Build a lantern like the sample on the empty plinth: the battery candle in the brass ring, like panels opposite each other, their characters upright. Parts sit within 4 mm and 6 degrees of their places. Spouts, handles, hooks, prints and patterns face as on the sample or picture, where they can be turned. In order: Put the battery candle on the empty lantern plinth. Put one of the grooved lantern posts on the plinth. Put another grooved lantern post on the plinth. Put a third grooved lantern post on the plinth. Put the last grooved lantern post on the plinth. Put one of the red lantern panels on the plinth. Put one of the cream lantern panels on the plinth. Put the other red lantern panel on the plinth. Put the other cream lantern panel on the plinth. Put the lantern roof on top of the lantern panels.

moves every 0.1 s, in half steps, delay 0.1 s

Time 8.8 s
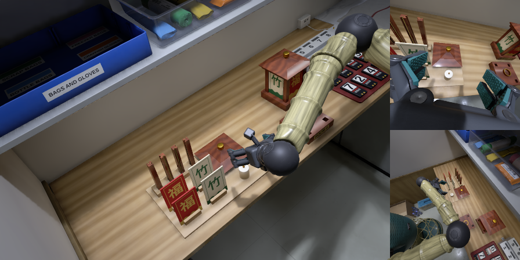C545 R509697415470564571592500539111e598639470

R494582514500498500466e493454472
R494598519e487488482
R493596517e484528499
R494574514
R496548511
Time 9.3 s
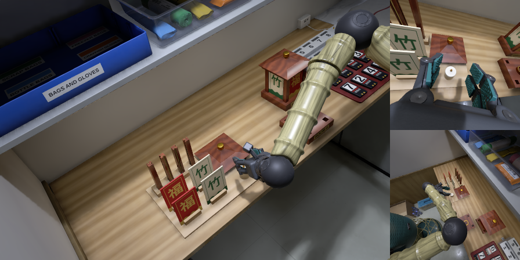C545 R508717418470564571592500539063e595636466

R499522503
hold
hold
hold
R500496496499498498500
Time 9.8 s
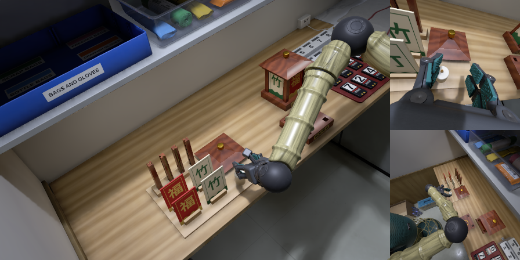C545 R507724420470564570592500539063e594640466

R499490485499490498500e505516511
R498478472499478498500e515536526
R499466465499470498500e522550536
R500460464500468500500e524550535
R500466473502474504500e520542528
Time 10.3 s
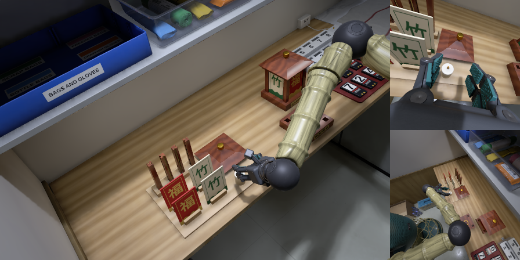C545 R507718414459565564584499554063e597646471

R500480487502486504500e512524516
hold
hold
hold
R499500498
hold
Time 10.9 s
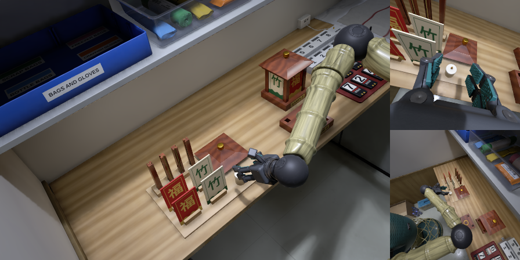C545 R507715411453564560579500562063e599651475

R498502501500500500485
R496514506
R492530511
R486548518
R482564522
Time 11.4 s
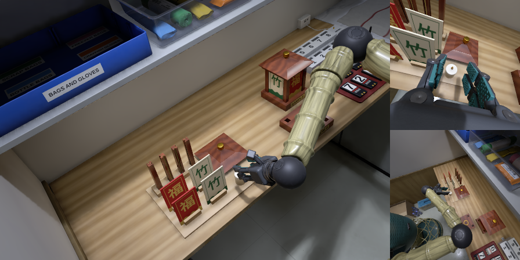C545 R506719413453564560579500562048e599653475

R480570528
R478566528
R481548525500498500500
R485532520
R492514511
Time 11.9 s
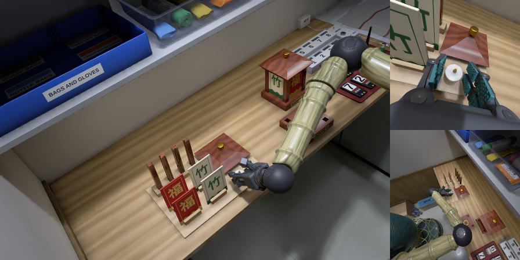C545 R500735420453564560578500562048e599662476

R497504504
hold
R500500500500500500460
R500498500500500500460
R500498500500500500460
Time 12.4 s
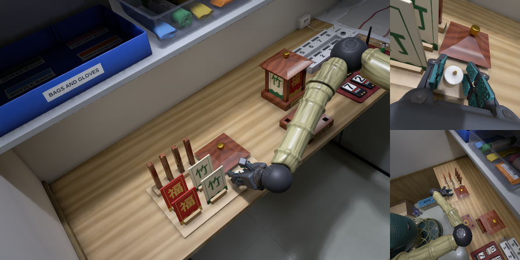C545 R499736421452564560578500562038e599663476

R499500498500500500490
R501500497500500500490
R500500500500500500490
hold
hold
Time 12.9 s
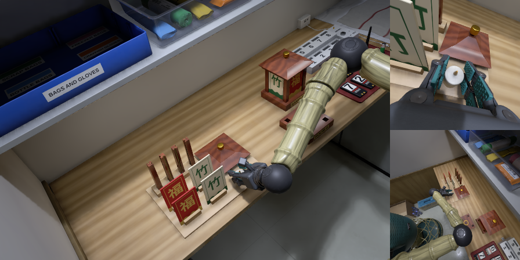C545 R499736421452564560578500562036e599663476

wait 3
R503486501
R507472505500498500500
R526462521500492500500
R549462541500486500500
R567468559500480500500
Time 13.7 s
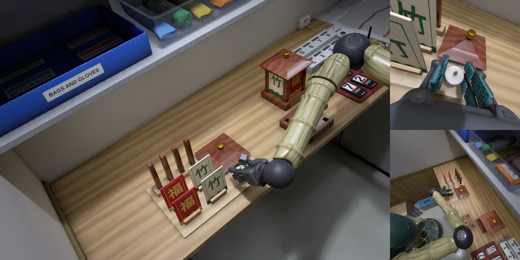C545 R502731423451564559577500564036e603660479

R574478564500476500500
R576484565500476500500
R577484567499476498500
R577484567499476498500
R580484568499476498500
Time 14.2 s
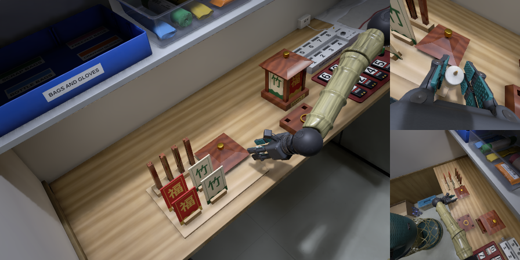C545 R519726437441564549564500577036e636653495

R580484568500476500500
R577482567500476500500e665500520
R577484567500476500500
R577484567500476500500
R578482569499476498500
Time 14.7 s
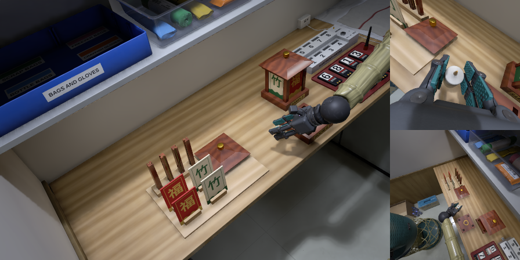C545 R542721457431564533542500591036e679651502

R577484567499476498500
R577484567499476498500
R576486565500476500500
R572498561500478500500
R561512552499480498500
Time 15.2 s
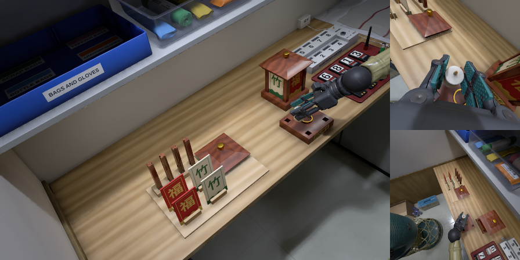C545 R563716476425564516521500598036e719649495

R535526532499488498500
R510534511
R498534501e495522507
R499524498502500499500
R502512499
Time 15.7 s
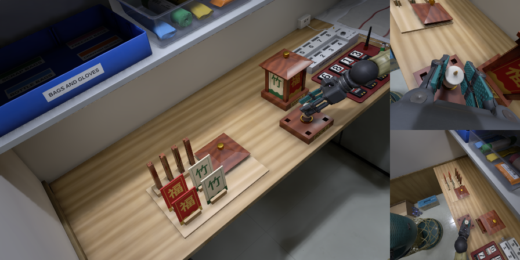C545 R571723483424564509512500599036e730652491

hold
hold
hold
R496498497
hold
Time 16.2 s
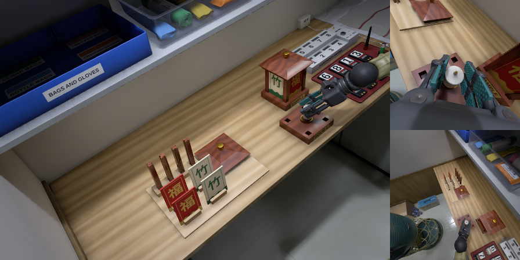C545 R572725484424564509512500599036e730653492

R497504499
R498508501
R498510501
R497512499
R497512499
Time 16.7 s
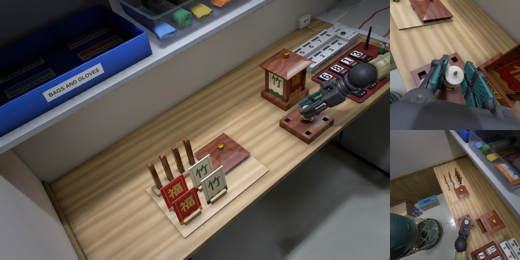C545 R571726484424564509512500599036e729654492

R499510498
R500510500
R500510500
R499508498
R499504498
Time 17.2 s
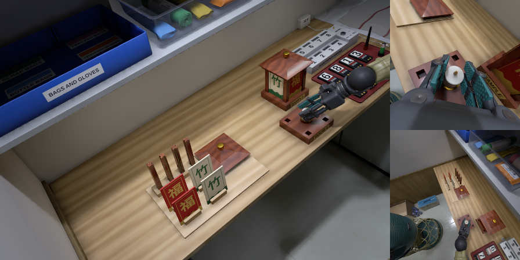C545 R571729484424564509512500599036e729655493

hold
R499500498
hold
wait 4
R497500499500500500518
hold
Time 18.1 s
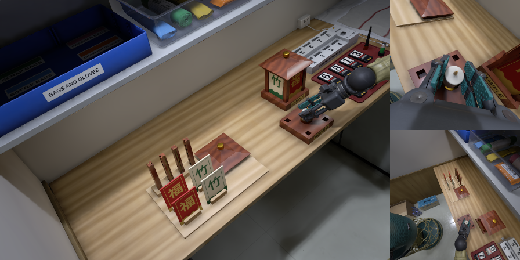C545 R571729483424564509512500599036e729655493

hold
R500498500
hold
hold
hold
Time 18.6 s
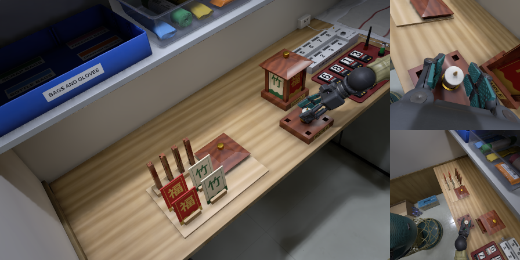C545 R571729484424564509512500599054e728655493

R499484498500500500497
R499464498
R494434496500498500492
R486412494500496500489
R471400490500494504500
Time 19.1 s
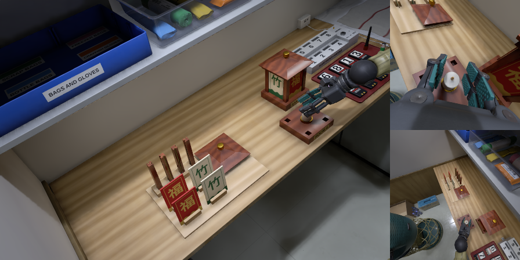C545 R570719483424564508511500599043e729651492

R453402485500490509496
R430418479501486511500e453462509
R411438472500482513500e433470517
R399462467499478516500
R395480467499478516500
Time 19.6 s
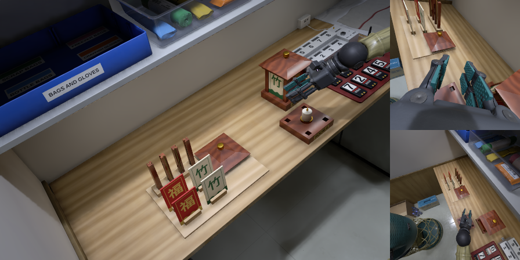C545 R553698478418557499499501600037e719639492

R391496464498478514500
R389506465499476512500
R389510465498476510500e392532526
R392510466499478507500e401570530
R394512465499478503500
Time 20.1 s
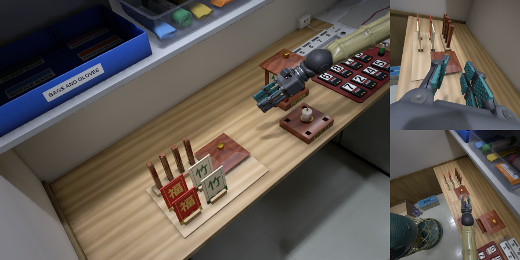C545 R524697468415548480477501597037e691637498

R394512465500476500500
R391512464503476496500
R391512464504476494500
R393510463504478494500
R396512464505478493500
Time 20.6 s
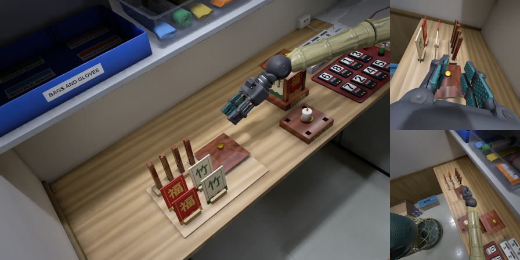C545 R495700459423552462456501590037e661658502

R394510465505478493500
R394512465505478493500
R399518462505482493500
R410524462505486496500
R438524468e429516468
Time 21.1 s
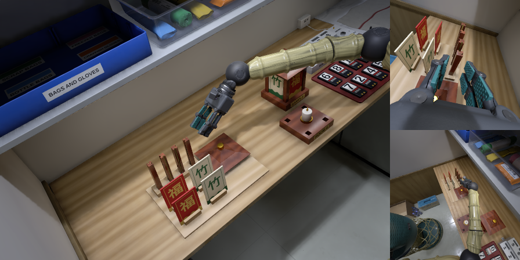C545 R470703450435558451441501581037e628669494

R465520479501498502500e460506482
R488510493e490500494
R497506499e495502498
Re503500501
hold
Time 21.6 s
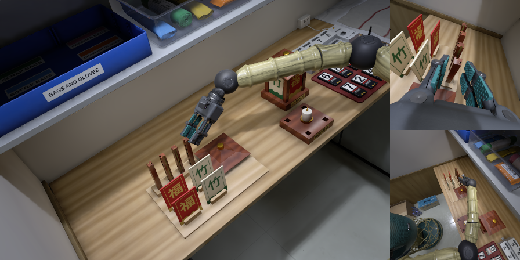C545 R461707445437558449438500578037e617672489

hold
R496504495
R488510493
R477520485
R472524478
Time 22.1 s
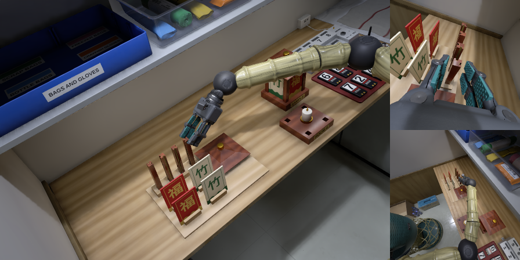C545 R459708444436558449438500578037e616672488

R475522481
R483512488501502502500
hold
R499500498
R500500500
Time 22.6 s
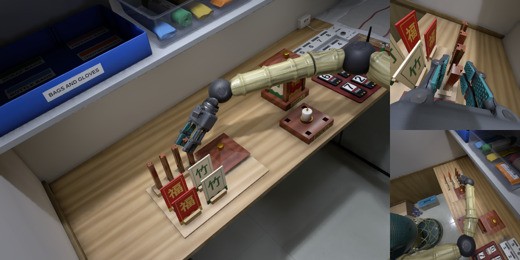C545 R454712441436558450438500579037e611674485

R500500500500500500463
hold
hold
hold
hold
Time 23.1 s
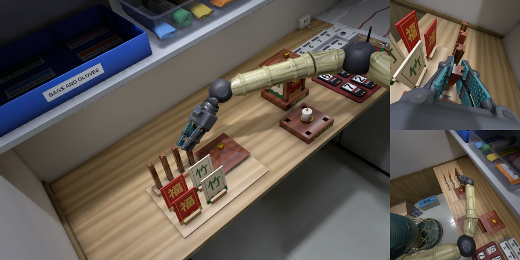C545 R454712441436558450438500579017e611674486

hold
R499484498
R500466500
R502442499500500500500
R507426501
R523412506
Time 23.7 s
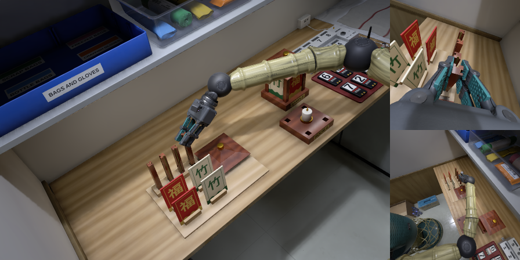C545 R454706441436558450438500579017e611671486

R544408512
R570424519
R590448525
R602472530e598480541
R609488531
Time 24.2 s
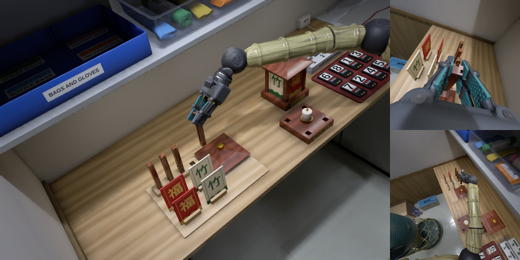C545 R471685446435558450439499579017e625659492

R608494530
R608494530
R609494531
R611496531
R611496531
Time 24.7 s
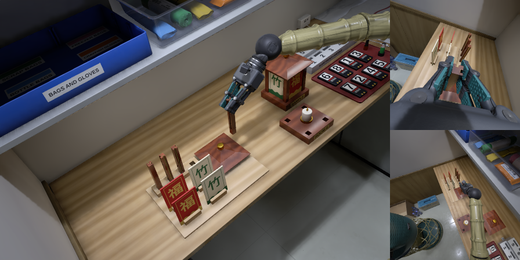C545 R500683454435558450439499579017e654658501

R608496530
R606496531
R608496530
R609496531
R611496531
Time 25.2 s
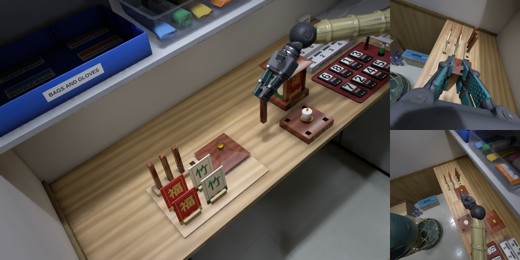C545 R529681463435558450439499579017e683660503

R608496530
R608496530
R608494530
R609496531
R609498531
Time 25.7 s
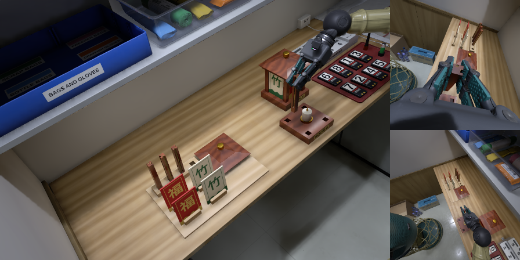C545 R556680470435558450439499579017e712664499

R606502531
R601520529
R593542526
R570570519
R545588514
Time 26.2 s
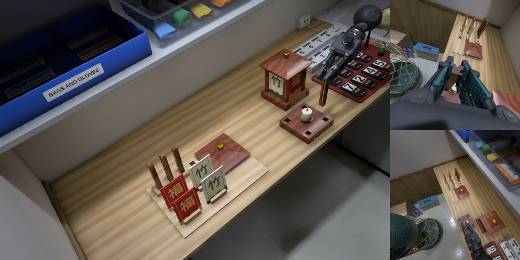C545 R585685479435558450439499579017e738669490

R521580506501500497500
R507562501
R502540499
R499526498
R500512500
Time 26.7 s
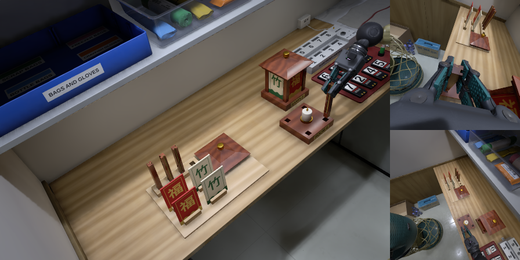C545 R590702480436559450439500579017e745673486

hold
hold
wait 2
R497500499
R497504499
R497508499
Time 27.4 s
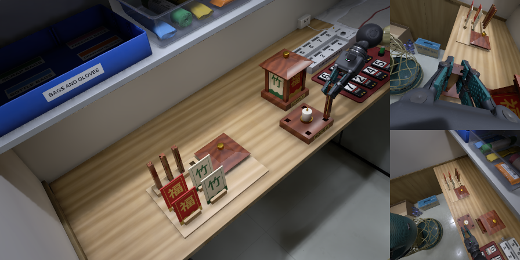C545 R590703480436559450439500579017e745674486

R497510499500498500500
R500512500
R500512500
R499510498
R499510498
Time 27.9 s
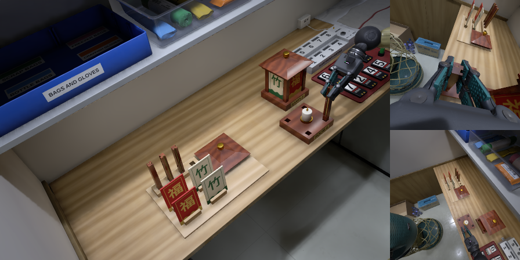C545 R589706481436559450438500578017e745675486

R499510498
R499512498
R499516498
R497518499
R498518501
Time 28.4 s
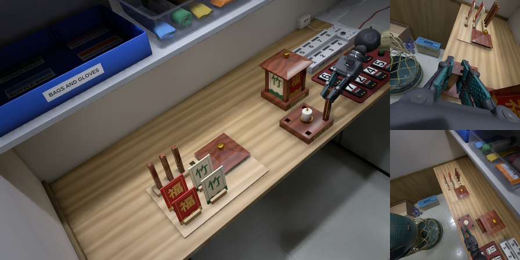C545 R589708480436559450438500578017e745675486

R498518501
R497520499
R499520498
R499518498
R497516499
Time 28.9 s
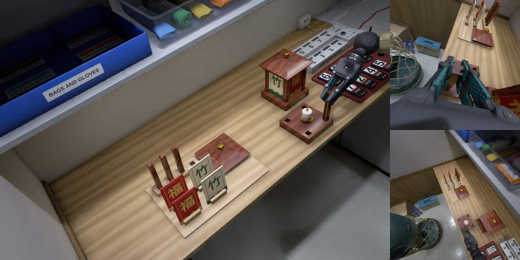C545 R589711481436558450438500578017e745676486

R497512499500500500500
hold
hold
R498504501
R497500499500500500515
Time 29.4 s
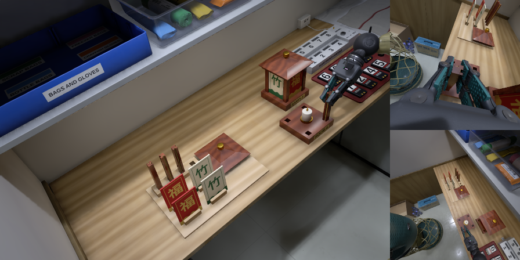C545 R589712481436558450438500578017e745676486

hold
R499498498
hold
hold
hold
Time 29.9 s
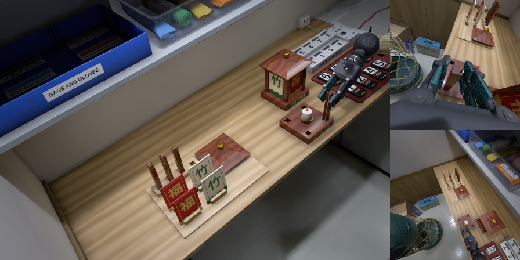C545 R589712481436558450438500578032e745676486

R500484500
R497464499500500500503
R489436496
R479416493500502500500
R455414484502504499500
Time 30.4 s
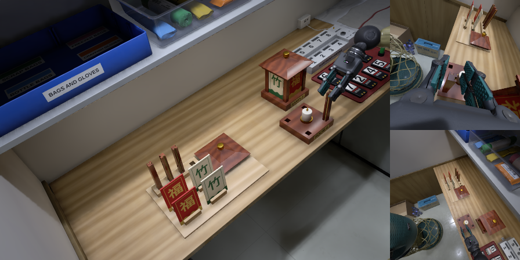C545 R588702480436558450438500579035e744674487

R429428477500508500500e439480530
R405456473500510500500
R395484471500512500500
R391500468501514502500
R391510469501514502500
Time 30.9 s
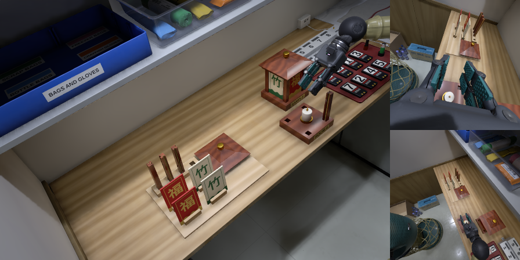C545 R566690474433559455445500583035e728668495

R391512469500514500500
R389514469500514500500
R392514470501512502500
R393514468501508502500
R391514469501506502500e388488512
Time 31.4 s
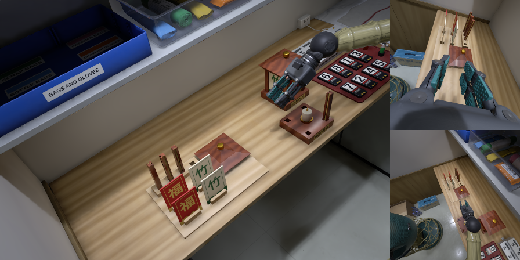C545 R537692466428559463454500589035e701661501

R389514469e391492509
R392514470e390490503
R392516470500498500500
R391514469500494500500
R391514469501492502500
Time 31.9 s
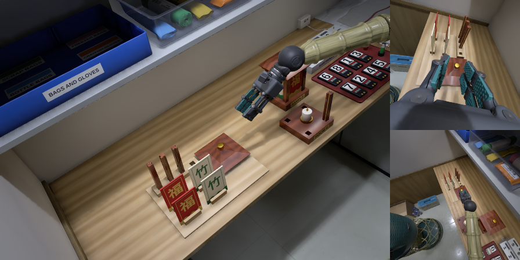C545 R508696457428559462454500589035e671658503

R394514469501490502500
R391514469500490500500
R391514469500488500500
R391516469501488502500
R391516469501488502500
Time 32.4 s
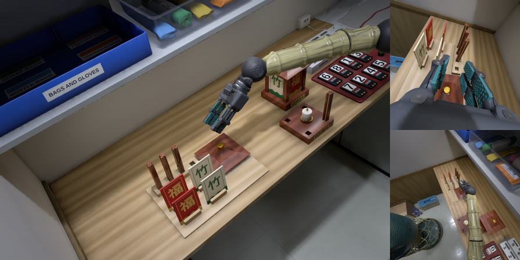C545 R479699448433559455444500583035e640665498

R394516469501490502500
R401522466501492502500
R412528465
R438528473
R464522482500500500500
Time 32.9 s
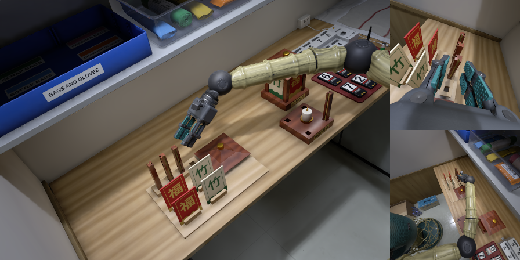C545 R453704439436558450438500579035e612673486

R488512493
hold
R500502500
hold
hold
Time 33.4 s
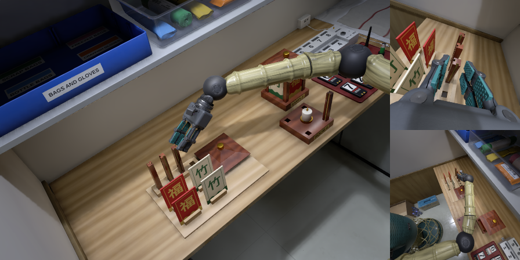C545 R450706437436558450438500578035e607675483

hold
R501500502
R501500502
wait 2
R496506495
R488512490
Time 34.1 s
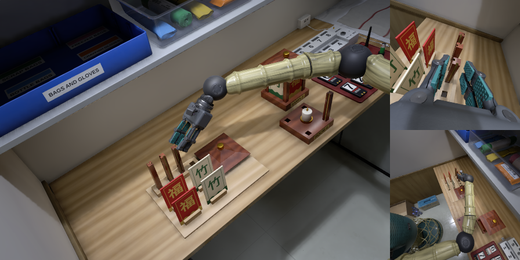C545 R450706438436558450438500579035e607675483

R478522482
R472528478
R475524481
R483514488
R492504493
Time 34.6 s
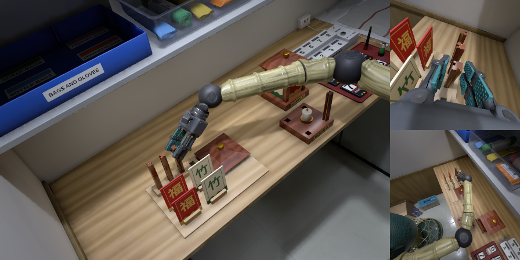C545 R445712434436558449438500578035e602678479

hold
R500500500501500502500
R500500500501500502465
hold
hold
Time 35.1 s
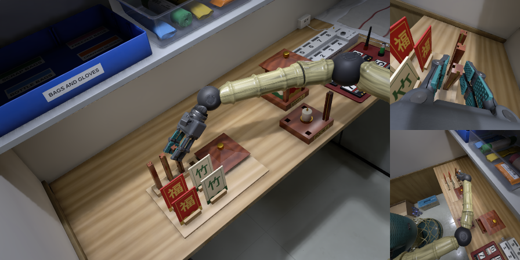C545 R444713433436558450438499578035e601679479

hold
hold
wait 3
R500486500
R500468500
R503446501500500500500
